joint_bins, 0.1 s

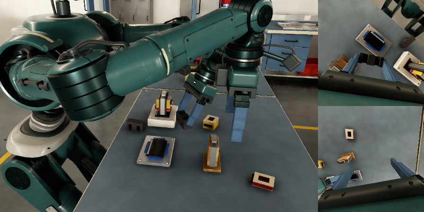R joints 107 46 -89 86 -79 105 -138, 499 -259 238, 0 0 -100, 0 -100 0, 110. L joints 94 15 -93 86 -61 85 -85, 393 -25 118, -38 -19 -91, -44 90 -1, 64. Torso joints 323. Base. Camera 419 -772 505, -13 89 -43, 99 15 1

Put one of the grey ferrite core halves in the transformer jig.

128 128 128 128 128 128 128 255 125 119 127 133 124 131 116 126 128 128 128 128
